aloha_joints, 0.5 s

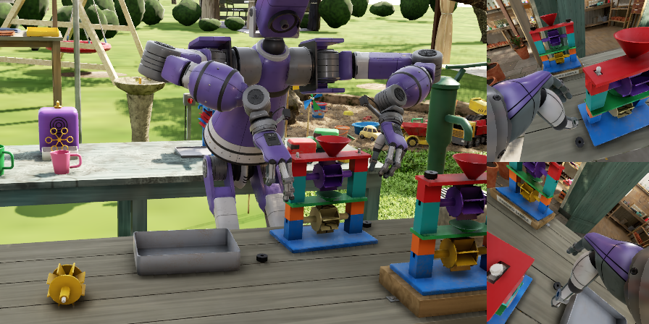R joints 134 46 -115 102 63 -52 67, 600 -167 176, -1 4 -100, 100 5 0, 96, tips 15 -12 123, 23 101 126, 7 106 125, -10 40 66. L joints 131 68 -114 127 52 -44 87, 495 166 176, 2 -39 -92, -100 -5 0, 43, tips 15 -18 124, 24 -76 125, 6 -76 125, -10 -40 66. Torso joints 382. Base. Camera 2098 -792 665, -91 32 -25, 32 95 4
[2.292, 1.192, -1.996, 2.216, 0.903, -0.767, 1.510, 0.45, 0.015, -0.018, 0.124, 0.024, -0.076, 0.125, 0.006, -0.076, 0.125, -0.010, -0.040, 0.066, 2.337, 0.801, -2.005, 1.775, 1.100, -0.903, 1.161, 1.00, 0.015, -0.012, 0.123, 0.023, 0.101, 0.126, 0.007, 0.106, 0.125, -0.010, 0.040, 0.066, 0.382, 0.000, 0.000, 0.000]

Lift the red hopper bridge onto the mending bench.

[2.342, 1.228, -1.967, 2.145, 1.115, -0.665, 1.376, 0.45, 0.015, -0.018, 0.124, 0.024, -0.076, 0.125, 0.006, -0.076, 0.125, -0.010, -0.041, 0.065, 2.523, 0.716, -1.894, 1.865, 1.293, -1.103, 1.223, 1.00, 0.015, -0.012, 0.123, 0.024, 0.105, 0.124, 0.006, 0.106, 0.125, -0.010, 0.040, 0.065, 0.382, 0.000, 0.000, 0.000]
